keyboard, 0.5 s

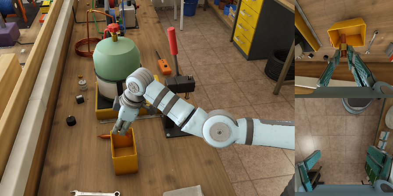R 809 660 930, 0 100 0, -99 0 -14, 120. L -104 615 577, -34 93 15, -4 14 -99, 21. Camera 804, -1 65 76, 100 2 0

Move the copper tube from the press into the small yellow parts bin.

L> f4 x21
